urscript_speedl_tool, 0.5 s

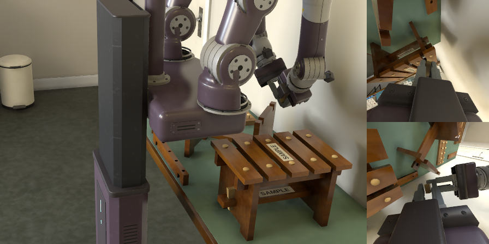R 326 553 1388, -6 69 72, -41 -67 62, 22. L 335 574 1428, 40 69 -61, 86 -52 -2, 15. Base. Camera 842, 2 42 91, 100 -5 0

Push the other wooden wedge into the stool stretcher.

speedl(in_tool([-0.007, -0.001, -0.012, 0.00, 0.00, 0.00]), a=5) # right
rq_move(196) # right
speedl(in_tool([0.000, 0.000, 0.000, 0.00, 0.00, 0.00]), a=5) # left
rq_move(255) # left
set_base([0.000, 0.000, 0.000])
